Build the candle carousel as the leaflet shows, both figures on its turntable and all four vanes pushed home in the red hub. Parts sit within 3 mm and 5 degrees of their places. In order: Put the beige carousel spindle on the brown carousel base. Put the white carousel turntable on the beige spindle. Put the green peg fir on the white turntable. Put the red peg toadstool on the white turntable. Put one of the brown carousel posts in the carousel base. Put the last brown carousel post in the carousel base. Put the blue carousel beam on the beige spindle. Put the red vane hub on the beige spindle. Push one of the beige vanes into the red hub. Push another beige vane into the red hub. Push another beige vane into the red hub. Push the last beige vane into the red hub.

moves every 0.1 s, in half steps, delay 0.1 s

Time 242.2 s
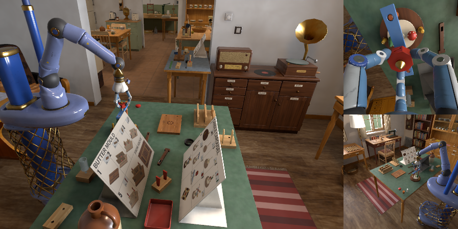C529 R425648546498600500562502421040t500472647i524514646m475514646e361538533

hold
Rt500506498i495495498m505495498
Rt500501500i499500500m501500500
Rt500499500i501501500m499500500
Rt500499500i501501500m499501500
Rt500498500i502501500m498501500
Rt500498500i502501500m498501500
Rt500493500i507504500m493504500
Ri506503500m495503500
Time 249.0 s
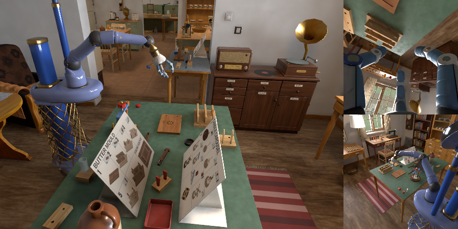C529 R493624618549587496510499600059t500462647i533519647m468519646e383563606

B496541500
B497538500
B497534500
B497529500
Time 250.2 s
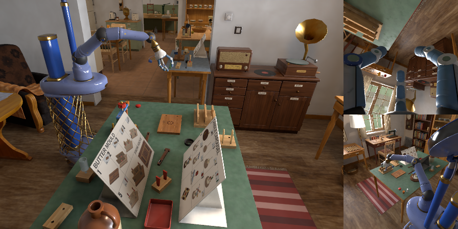C529 R493624651549587496510499600059t500462647i533519647m468519646e383563638

hold
B500501499
B500503495
B500506488
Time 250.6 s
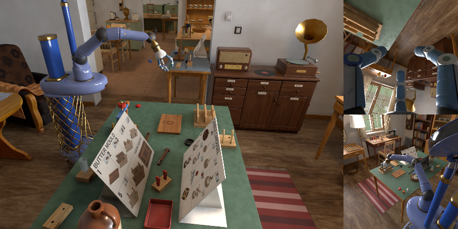C529 R493624650549587496510499600059t500462647i533519647m468519646e383563638

B500510481
B500514475
B500518469
B500522463
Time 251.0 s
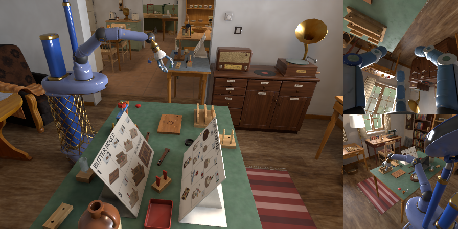C529 R492624646549587494514499599059t500462647i533519647m468519646e381563638

B500525457
B501528451
B501531445
B501533441
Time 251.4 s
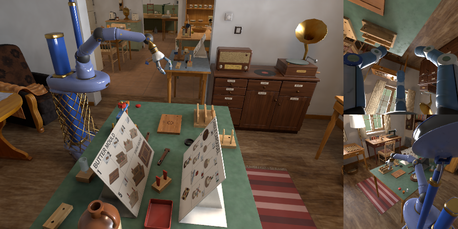C529 R488623631548587487528499596059t500462647i533519647m468519646e378563640

B501536437
B502539432
B502541428
B502542425
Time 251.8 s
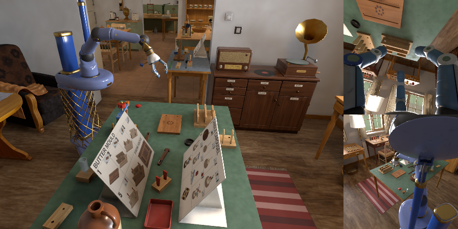C529 R480623612544587478546499589059t500462647i533519647m468519646e373563642

B502544422
B502545421
B503546419
B503547417
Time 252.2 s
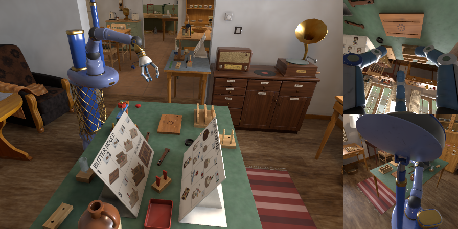C529 R465624592538587468565499576059t500462647i533519647m468519646e368563646

B502548417
B502547417
B503547417
B503547418
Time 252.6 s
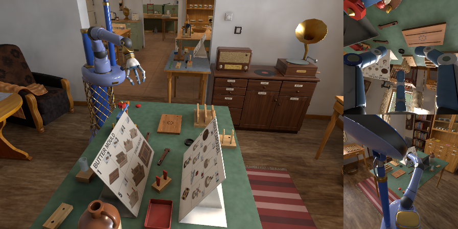C529 R444623575528587459583499556059t500462647i533519647m468519646e363563652

B502546420
B502545422
B502543424
B502541427
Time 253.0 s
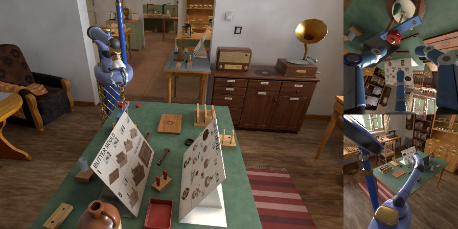C529 R420623564518587454594499534059t500462647i533519647m468519646e361563658

B502539431
B502537435
B501535439
B501532443
